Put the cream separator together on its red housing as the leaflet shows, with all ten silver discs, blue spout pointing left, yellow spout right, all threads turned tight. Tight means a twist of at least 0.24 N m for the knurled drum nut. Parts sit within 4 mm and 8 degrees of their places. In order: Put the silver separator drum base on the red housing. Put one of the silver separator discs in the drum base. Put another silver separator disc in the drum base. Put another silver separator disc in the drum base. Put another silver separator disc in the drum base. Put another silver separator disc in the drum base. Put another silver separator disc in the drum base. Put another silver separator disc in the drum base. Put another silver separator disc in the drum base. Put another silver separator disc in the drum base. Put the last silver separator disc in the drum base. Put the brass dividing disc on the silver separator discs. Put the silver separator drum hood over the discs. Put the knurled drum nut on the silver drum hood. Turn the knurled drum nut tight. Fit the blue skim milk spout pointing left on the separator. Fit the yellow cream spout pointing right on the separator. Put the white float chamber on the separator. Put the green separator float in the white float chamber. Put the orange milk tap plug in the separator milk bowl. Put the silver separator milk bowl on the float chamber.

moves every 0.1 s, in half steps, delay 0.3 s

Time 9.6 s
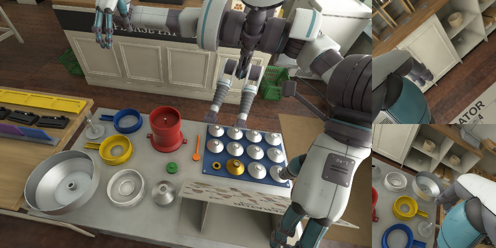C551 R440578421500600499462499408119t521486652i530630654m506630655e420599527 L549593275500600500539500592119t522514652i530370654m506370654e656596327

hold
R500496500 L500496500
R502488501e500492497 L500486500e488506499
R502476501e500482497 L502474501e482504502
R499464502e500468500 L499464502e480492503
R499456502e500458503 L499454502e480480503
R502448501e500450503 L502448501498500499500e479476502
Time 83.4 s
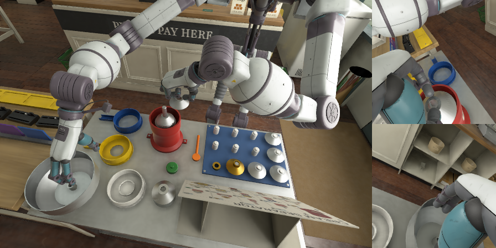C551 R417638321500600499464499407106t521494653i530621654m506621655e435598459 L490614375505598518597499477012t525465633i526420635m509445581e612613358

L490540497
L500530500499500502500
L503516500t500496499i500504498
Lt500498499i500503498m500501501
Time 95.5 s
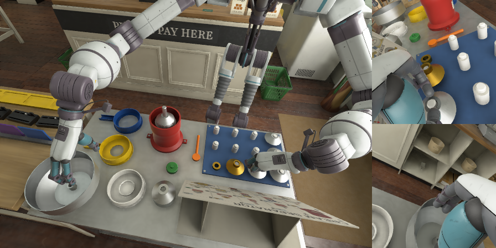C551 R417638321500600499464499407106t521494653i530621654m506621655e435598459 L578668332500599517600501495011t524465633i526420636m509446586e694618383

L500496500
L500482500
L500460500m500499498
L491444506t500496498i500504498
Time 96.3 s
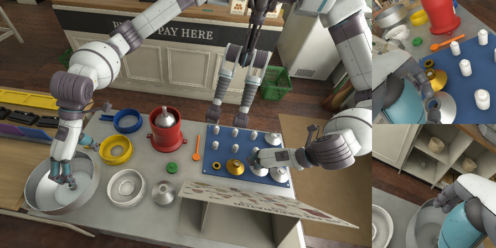C551 R417638321500600499464499407106t521494653i530621654m506621655e435598459 L576658333500599517600501495012t524465633i526420635m509445579e694616381

L410444537
L411446539
L411448539500500500500m500500501
L411448539
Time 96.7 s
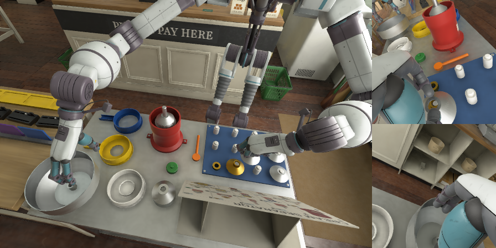C551 R417638321500600499464499407106t521494653i530621654m506621655e435598459 L561646339500599517600501495012t524465633i526421636m509445583e683618374

L410448537
L410448537
L411448539
L411448539500500500500
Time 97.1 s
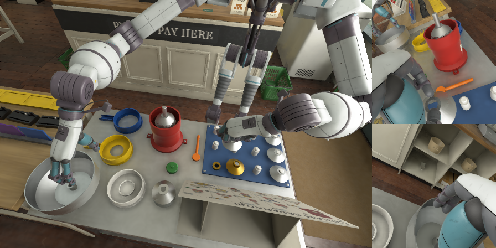C551 R417638321500600499464499407106t521494653i530621654m506621655e435598459 L542635348501599517600500495012t524465633i526421636m509445584e666619367

L411448539
L409450538
L406456539
L405464540
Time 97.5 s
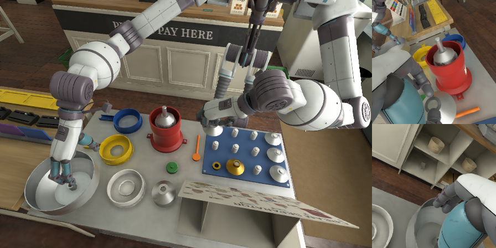C551 R417638321500600499464499407106t521494653i530621654m506621655e435598459 L521623358501598517600500494012t524465633i526421636m509445584e646618361

L403474544
L401486542t501497499m500500499
L401498542500500500500t501496498i501504498m500500498
L416514536m500499497
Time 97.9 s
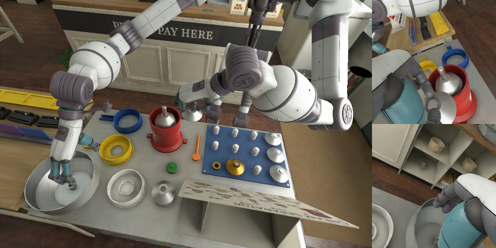C551 R417638321500600499464499407106t521494653i530621654m506621655e435598459 L500615367501598518600500494012t524465633i526421636m509445584e624616358

L443532525t500495498i501505498m500499497
L471540514i501506498
L490540503m500500498
L500528500
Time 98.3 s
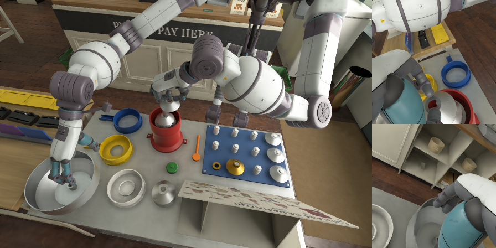C551 R417638321500600499464499407106t521494653i530621654m506621655e435598459 L483617375503598518600498494013t525465633i526420636m509444581e608615361

L503516500t500496499i500504498
Lt500498499i500503499m500500501
Lm500501503
Lm500501504
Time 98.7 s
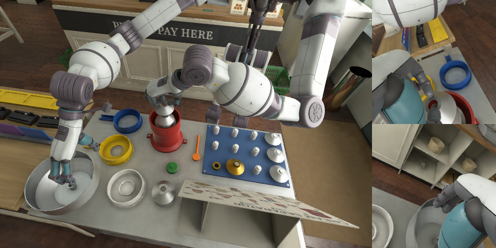C551 R417638321500600499464499407106t521494653i530621654m506621655e435598459 L482623375502598518600499494013t524465633i526421636m509444579e609618363

L500504500497500500500
L500512500496500499500
L500518500496500499500
L500520500
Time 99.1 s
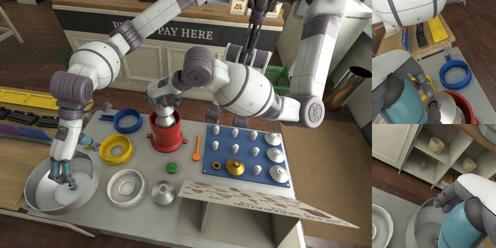C551 R417638321500600499464499407106t521494653i530621654m506621655e435598459 L482623375501598517600500494012t524465633i526421636m509445582e609618363

L500528500
L500542500
L500544500
L501534498
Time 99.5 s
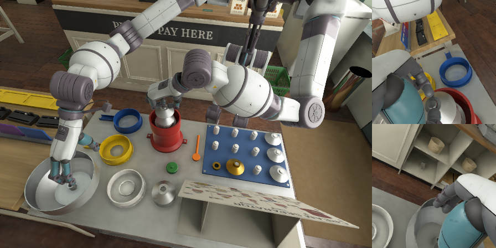C551 R417638321500600499464499407106t521494653i530621654m506621655e435598459 L481628375502599515600499494012t524465633i526421636m509445583e610620364

L501520498
hold
hold
hold
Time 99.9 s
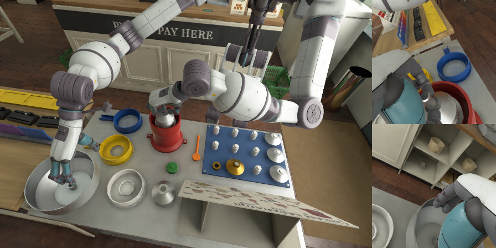C551 R417638321500600499464499407106t521494653i530621654m506621655e435598459 L482635375502599515600499494012t524465633i526421636m509445583e612623366

Lt500499499i500501499
L500496500t499500500i500501500
L500490500t500501500i500499500
L499480502
L499456502t501502500i500497500m500500502
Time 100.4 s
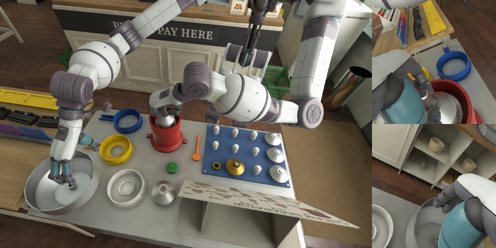C551 R417638321500600499464499407106t521494653i530621654m506621655e435598459 L482636375502599515600499494012t524465633i526420636m509445583e612623366

L500428500t500503500i499495500m500501505
L501406498t500502500m500500507
L503398500i500498499m500500506
L513406499m500500504
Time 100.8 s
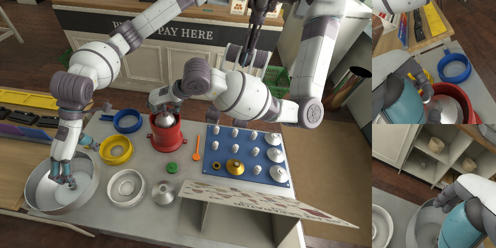C551 R417638321500600499464499407106t521494653i530621654m506621655e435598459 L482626375501599515600499494016t524468633i526417636m509446585e610619364

L529424494m500500503
L557460489
L580492484503500500500
L594524481
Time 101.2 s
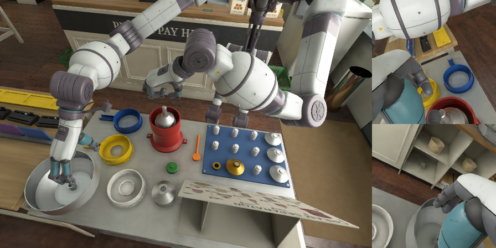C551 R417638321500600499464499407106t521494653i530621654m506621655e435598459 L485607374501599515600500494018t524469633i526415635m509446592e607611358

L598538479
L599546482
L599546482
L597546481
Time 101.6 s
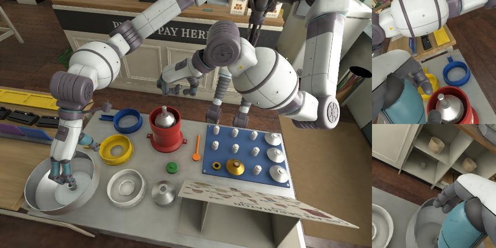C551 R417638321500600499464499407106t521494653i530621654m506621655e435598459 L501608371501599515600500495018t524469633i526415635m509446593e625615358

L597546481
L597546481
L599546482
L597546481502500501500
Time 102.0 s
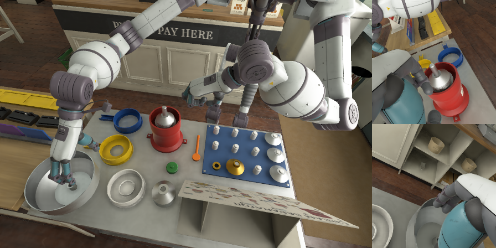C551 R417638321500600499464499407106t521494653i530621654m506621655e435598459 L524619366501599515600500495018t524469633i526415635m509446593e648619362

L599546482
L599546482
L597544481
L596546482
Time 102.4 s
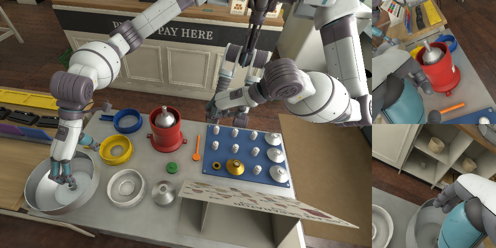C551 R417638321500600499464499407106t521494653i530621654m506621655e435598459 L543628362500599516600501495018t524469633i526415635m509446593e673620370

L597546481
L597546481501500498500
L597544481
L598544484
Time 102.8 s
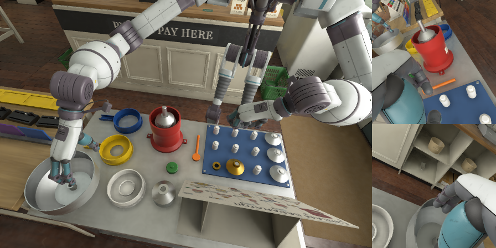C551 R417638321500600499464499407106t521494653i530621654m506621655e435598459 L566639358500599516600501495018t524469633i526415635m509446593e695615380

L599546482
L596550482
L592552482
L574556486
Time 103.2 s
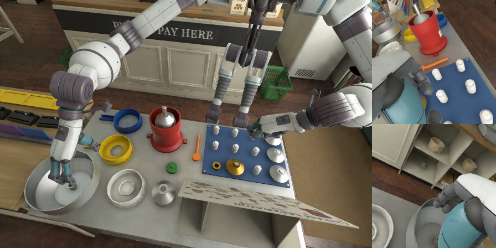C551 R417638321500600499464499407106t521494653i530621654m506621655e435598459 L587648353500599516600501495018t524469633i526415635m509446593e713606390

L554560489
L527556497
L508548499
L498536499500500500500
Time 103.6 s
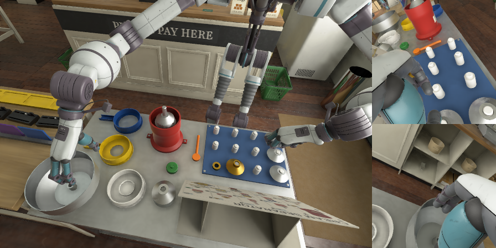C551 R417638321500600499464499407106t521494653i530621654m506621655e435598459 L602659350500599516600501495018t524469633i526415635m509446593e723599397

L498524499
L500510500
hold
hold
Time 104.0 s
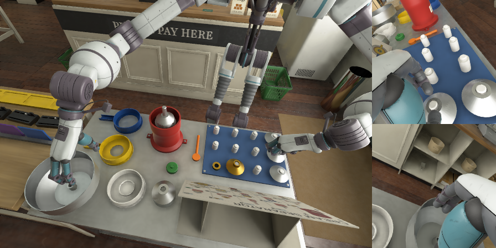C551 R417638321500600499464499407106t521494653i530621654m506621655e435598459 L604668350500599517600501495018t524469633i526415635m509446593e722602399

hold
Lt500498500i500501500
Lt500495500i500505500
hold
Li501505500
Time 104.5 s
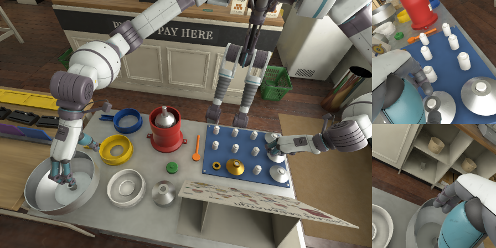C551 R417638321500600499464499407106t521494653i530621654m506621655e435598459 L604669350500599517600501495017t524468633i526415635m509446593e722602399

Lt500503500i500501500
L500502500t500501499i500502499m500500499
Lt500498498i500503498m500500496
Lt501495498i501505498
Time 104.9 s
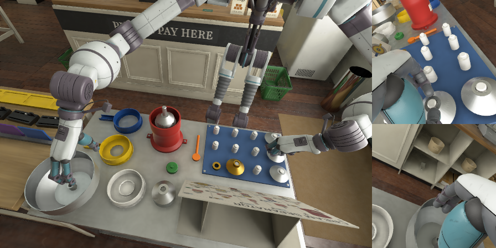C551 R417638321500600499464499407106t521494653i530621654m506621655e435598459 L604668350500599517600501495012t524465633i526420635m509446593e722602399

Lm500500496
Li501506498m500500496
Lt500495499m500500496
Lm500500496
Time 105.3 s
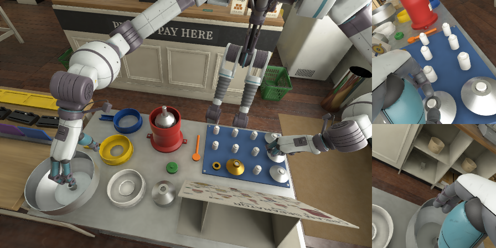C551 R417638321500600499464499407106t521494653i530621654m506621655e435598459 L604669350500599517600501495012t524465633i526420635m509446589e722602399

Lm500500496
hold
Lm500500496
L503500500
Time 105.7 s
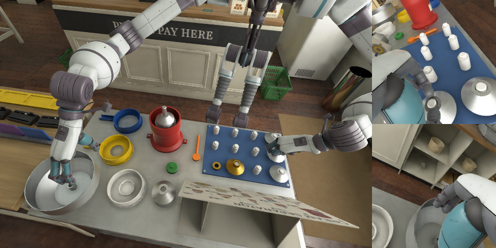C551 R417638321500600499464499407106t521494653i530621654m506621655e435598459 L604669350500599517600501495012t524465633i526420635m509446583e722602399

L503498500
L502492501m500499499
L500474500
L497454500
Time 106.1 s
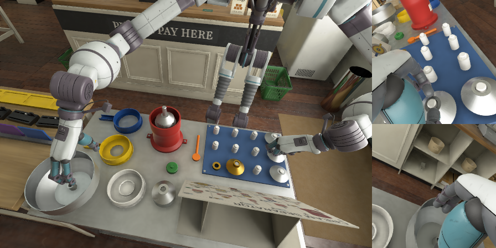C551 R417638321500600499464499407106t521494653i530621654m506621655e435598459 L604668350500599517600501495011t523465633i526420635m509445579e722602399

L485442504
L467440506
L440442509
L418448515501500498500
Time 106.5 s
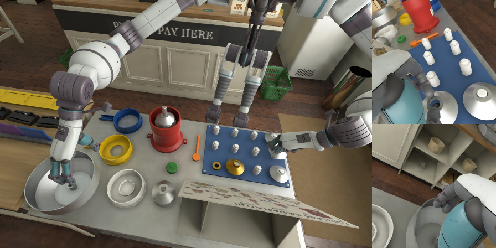C551 R417638321500600499464499407106t521494653i530621654m506621655e435598459 L602658350500599516600501495011t524464633i526421635m509445579e723599397

L406452519
L402452516t501497499i501504499
L404454518t501498499i500503499m500500501
L404456518m500500503
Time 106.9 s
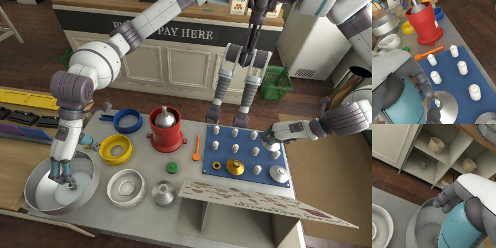C551 R417638321500600499464499407106t521494653i530621654m506621655e435598459 L588649353501599517600500495011t524465633i526421635m509445579e713606390

L403456519m500501504
L403454519
L404456518
L404456518500500500500
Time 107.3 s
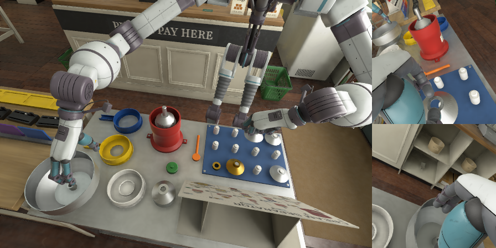C551 R417638321500600499464499407106t521494653i530621654m506621655e435598459 L567639357501599517600500495011t525465633i526422635m509445582e695615380

L404456518
L404456518
L403456519
L403456519
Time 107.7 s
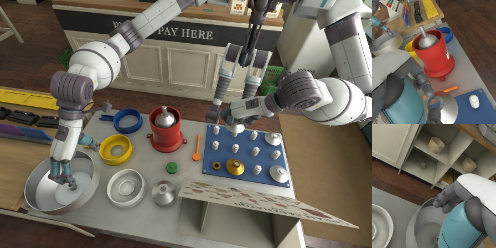C551 R417638321500600499464499407106t521494653i530621654m506621655e435598459 L544628362502598517600499495011t525465633i526422635m509446583e673619370

L403456519500500500500m500500501
L401462518
L398468518
L398474518t500496499m500499499
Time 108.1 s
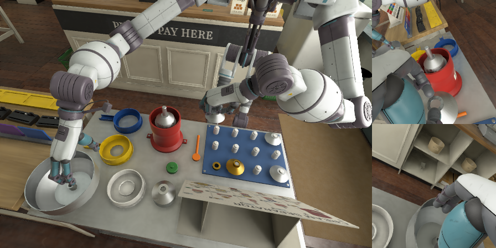C551 R417638321500600499464499407106t521494653i530621654m506621655e435598459 L525620366502598517600499495011t525465633i526422635m509446583e650619362

L397482520i501504499m500499497
L396490519t500495498
L397502520i501505498m500500497
L404510518
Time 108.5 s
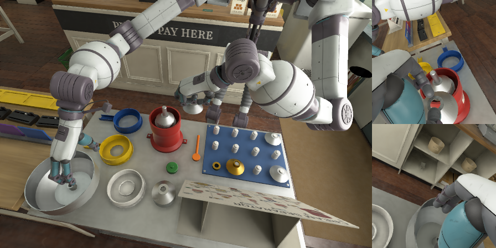C551 R417638321500600499464499407106t521494653i530621654m506621655e435598459 L501614371503598518600498494011t525465633i526422635m509445582e627616358

L429526513t500494498i501506498
L458536507
L483542503499500502500
L497536500
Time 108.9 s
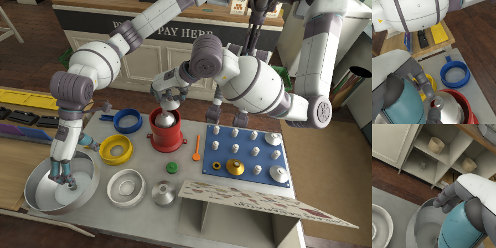C551 R417638321500600499464499407106t521494653i530621654m506621655e435598459 L484616375503598518600498494011t525464633i526422635m509445579e609614360

L501522498
hold
L500500500500498500500
hold
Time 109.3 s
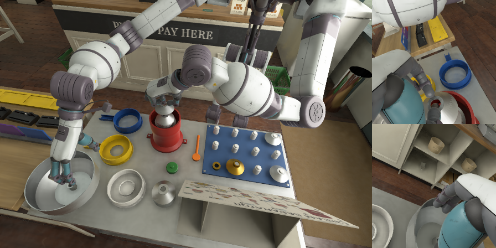C551 R417638321500600499464499407106t521494653i530621654m506621655e435598459 L482623375502598517600499494011t525464633i527422636m509445579e609617362

hold
L501504496509500501500
L501510491516500502500
L501516491512500501500
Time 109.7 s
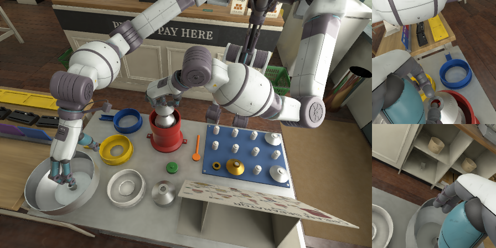C551 R417638321500600499464499407106t521494653i530621654m506621655e435598459 L482623375502598517600498495011t525464633i527422636m509445579e609617363

L499520494
L500532500
L499542502
L500540500
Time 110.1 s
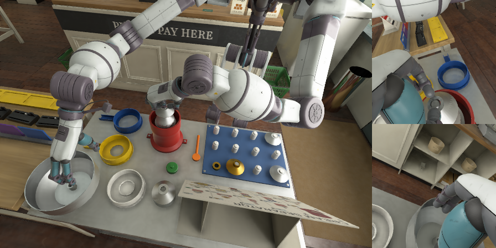C551 R417638321500600499464499407106t521494653i530621654m506621655e435598459 L482626374502597525600500495011t525464633i527422636m509445579e610619364

L501530498
L500518500
hold
hold
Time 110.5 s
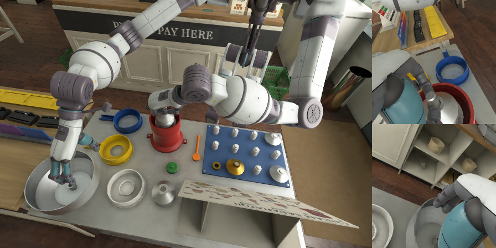C551 R417638321500600499464499407106t521494653i530621654m506621655e435598459 L482634374502597525600500495011t525464633i527422636m509445579e612622366

hold
L501498498t500497499i500503499
L501496498t499500500i500501500
L500492500t500501500i500499500
L500484500
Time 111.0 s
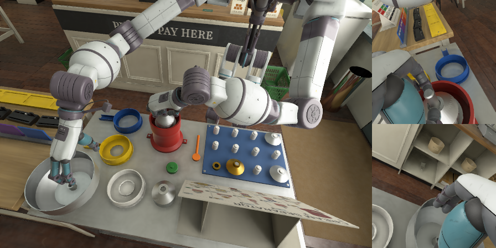C551 R417638321500600499464499407106t521494653i530621654m506621655e435598459 L482635374502597524600500495011t525465634i526422636m509445579e612623367

L500458500500502500500t500503500i499495500m500501503
L500432500t500505500i499494500m500500507
L500412500500502500500t500503500i499495499m500501509
L503410502500504500500t500501500m500500508
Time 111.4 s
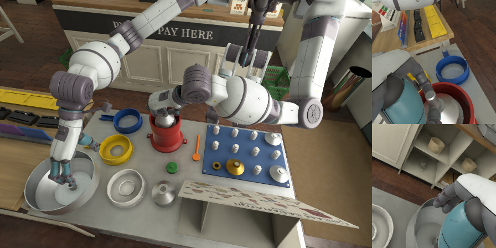C551 R417638321500600499464499407106t521494653i530621654m506621655e435598459 L482631374502597525600500494013t524466633i526420636m509445580e611621365

L522428501m500500506
L545456503498504499500
L572488499m500500502
L590512501500504500500
